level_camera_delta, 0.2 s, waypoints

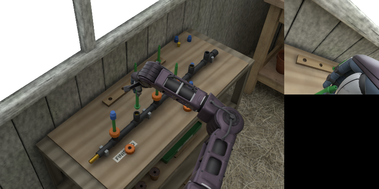R -12 877 810, 0 100 0, -32 0 95, 4, tips 13 30 104, 20 48 105, 5 47 104, -8 36 48, -18 35 43. Base. Camera 1960, 0 74 67, 100 -1 0

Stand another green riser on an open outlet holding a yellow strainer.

R503500500500500500496t501507498i499496499m500496499r500499500l500500500 B500500500
